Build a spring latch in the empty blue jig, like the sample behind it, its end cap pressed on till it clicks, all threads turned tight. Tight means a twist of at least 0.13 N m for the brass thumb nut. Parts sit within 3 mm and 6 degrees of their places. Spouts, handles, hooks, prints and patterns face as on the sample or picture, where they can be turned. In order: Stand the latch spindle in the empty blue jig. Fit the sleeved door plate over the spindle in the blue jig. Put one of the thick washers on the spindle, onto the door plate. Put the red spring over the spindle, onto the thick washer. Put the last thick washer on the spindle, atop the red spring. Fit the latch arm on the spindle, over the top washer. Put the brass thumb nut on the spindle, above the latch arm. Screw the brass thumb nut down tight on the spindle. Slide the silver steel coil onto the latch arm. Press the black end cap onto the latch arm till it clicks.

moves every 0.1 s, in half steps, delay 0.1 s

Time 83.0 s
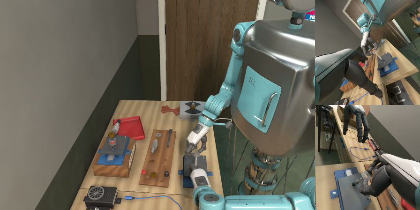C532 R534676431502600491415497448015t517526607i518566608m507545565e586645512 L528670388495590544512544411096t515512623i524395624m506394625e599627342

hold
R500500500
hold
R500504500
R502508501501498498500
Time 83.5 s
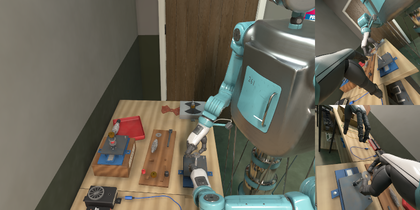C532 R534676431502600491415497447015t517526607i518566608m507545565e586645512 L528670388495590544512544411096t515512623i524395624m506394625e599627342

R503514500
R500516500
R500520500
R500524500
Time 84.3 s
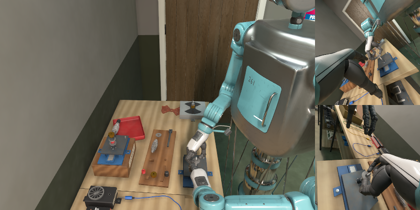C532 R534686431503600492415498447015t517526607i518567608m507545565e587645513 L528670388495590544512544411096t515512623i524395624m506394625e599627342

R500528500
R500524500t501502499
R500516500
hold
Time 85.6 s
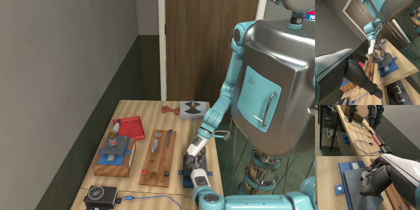C532 R534691431503600492415498447020t518522607i518569608m507545565e588645513 L528670388495590544512544411096t515512623i524395624m506394625e599627342

R500500500i499505500m500499507
Rm500500506
R500496500
R500480500
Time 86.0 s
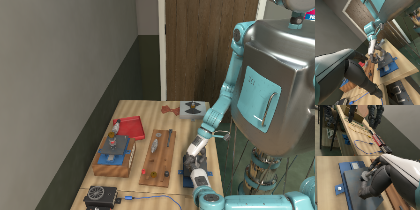C532 R534691431503600492415498447026t517518607i517575608m507543572e588645513 L528670388495590544512544411096t515512623i524395624m506394625e599627342

R500460500m500500501
R500440500
R493434499500502500500
R462450499496506505500
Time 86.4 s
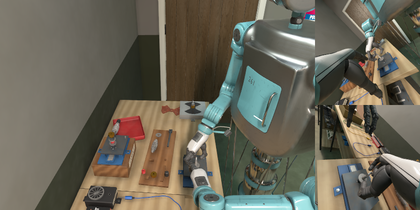C532 R534682431503600491415498447026t517518607i517575608m507543574e587645512 L528670388495590544512544411096t515512623i524395624m506394625e599627342

R428474501493510508500
R401496501493514508500e447494488
R389508499495516506500e426488494
R384516500495516503500e423484489
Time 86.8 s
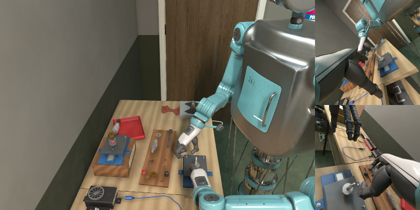C532 R522677431498599488412493453026t517518607i517575608m507543574e580644510 L529670388495590544512544411096t515512623i524395624m506394625e599627342

R384522500496516499500e422478483
R385524498498516496500e417470476
R387526500500514494500
R392532499501512490500
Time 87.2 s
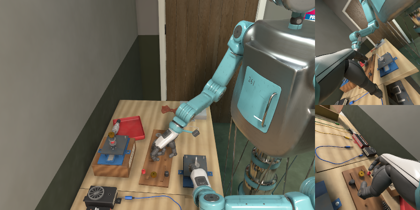C532 R494682430497599486407493464026t517518607i517575608m507543574e559638505 L528670388495590544512544411096t515512623i524395624m506394625e599627342

R405538500500510487500
R439540497501506490500
R472538499501504496500
R494526500
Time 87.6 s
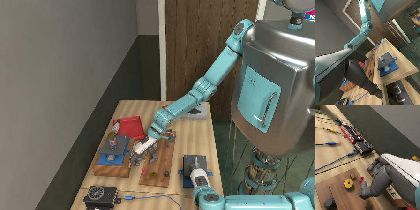C532 R478689430505599487405500470026t517518607i517575608m507543574e550632495 L528670387495590544512544411096t515512623i524395624m506394625e599627342

hold
hold
hold
R497512500t500503500i500497500
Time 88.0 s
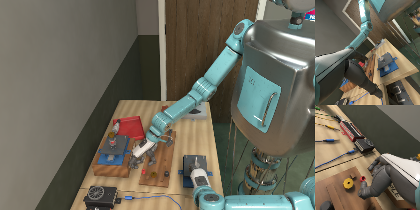C532 R478692430504599487404500471026t517518607i517575608m507543574e550632495 L528670388495590544512544411096t515512623i524395624m506394625e599627342

R497524500t500505500i500495500
R497530500i500495500
R500530500
R500526500
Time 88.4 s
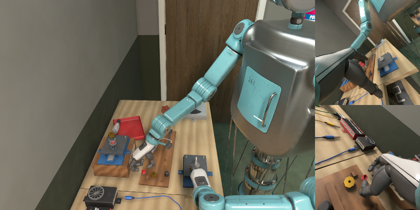C532 R477697431504599487404500471019t517522607i517570608m507543574e550632493 L528670388495590544512544411096t515512623i524395624m506394625e599627342

R500520500
R500510500t499497499i500499499
Rt500499499i501497499m500500498
Rt500501500i500499500m500500501
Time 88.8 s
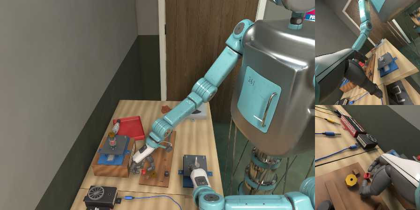C532 R477700430504599487404500471020t516521606i517569607m507543574e550632492 L528670388495590544512544411096t515512623i524395624m506394625e599627342

Ri500501500
Rt500501500i499500500m500500501
Rt500502500i500498501
Rt501505500i501495501
hold
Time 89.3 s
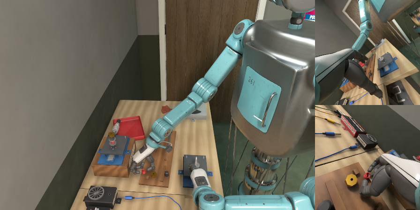C532 R477700431504599487404500471016t517525607i517567608m507543574e550632492 L528670388495590544512544411096t515512623i524395624m506394625e599627342

Rt501504500i501494500
Rt500503500i500494500
Ri500494500
Rt500502500i500494500
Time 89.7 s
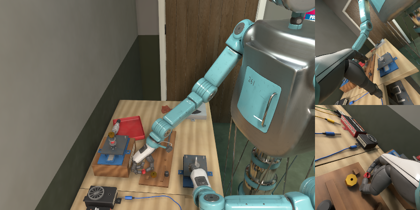C532 R477700431504599487404500471007t517529607i518560608m507543574e550632492 L528670388495590544512544411096t515512623i524395624m506394625e599627342

Rt501503500i501494500
Rt500500499i500499499
Rt500502498i500498497m500500498
R500498500m500500497
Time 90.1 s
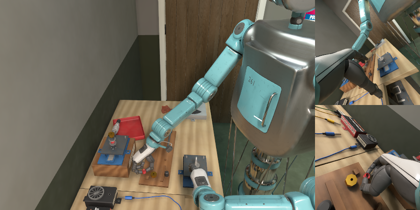C532 R477700431504599487404500471006t517530606i518558608m507543574e550632492 L528670388495590544512544411096t515512623i524395624m506394625e599627342

R500492500t500504499i501496498m500500497
R500484500m500500497
R500476500m500500497
R500472500t500502499m500500497
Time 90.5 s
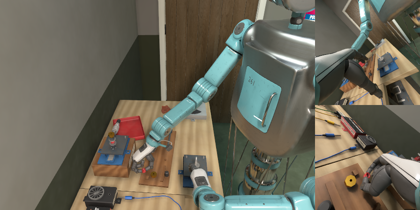C532 R477697430504599487404500471005t518532607i518559608m507544570e550632493 L528670388495590544512544411096t515512623i524395624m506394625e599627342

R500472500
R500478500t500501499m500501498
R500488500
hold
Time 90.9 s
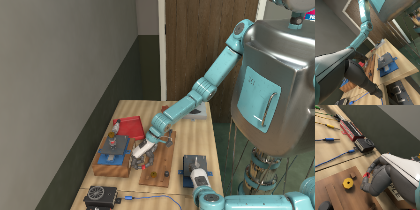C532 R477692431504599487404500471005t518532607i518559609m507544567e550632494 L528670388495590544512544411096t515512623i524395624m506394625e599627342

hold
R516492500499500504500
R537482500498498506500
R564472502498496509500e543528545
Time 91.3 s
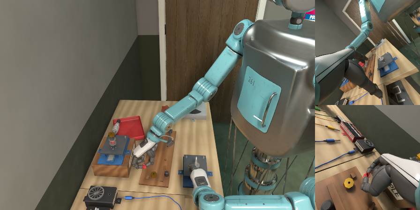C532 R481690431502599486405498470005t518532607i518559609m507545567e553634497 L528670387495590544512544411096t515512623i524395624m506394625e599627342

R581464501498496509500e549528553
R595460500499496507500e551526554
R601460500499494504500e552522547
R602460501499494502500e551518539
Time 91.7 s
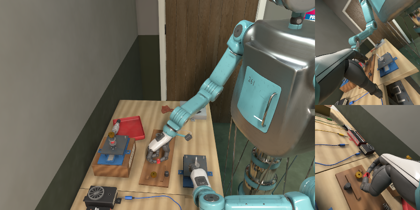C532 R499682431497599485406492467005t518532607i518559609m507545567e564640508 L528670388495590544512544411096t515512623i524395624m506394625e599627342

R602462501500492500500
R603466500503492497500
R602468498502492494500
R596474499504492490500
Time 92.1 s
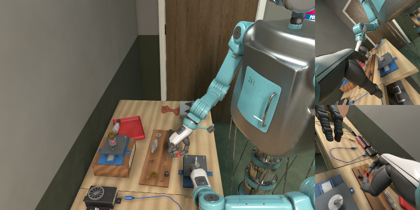C532 R518676431498599485407492463005t518532607i518559609m507545567e572642512 L528670388495590544512544411096t515512623i524395624m506394625e599627342

R587482501505492488500
R559500499504494490500
R533516499
R513516500
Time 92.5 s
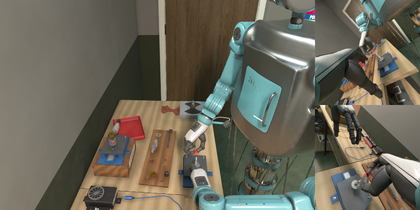C532 R534674431505599487409499459005t518532607i518559609m507545567e580644514 L529670388495590544512544411096t515512623i524395624m506394625e599627342

hold
hold
hold
R500506497503500503500
R500510497506500508500
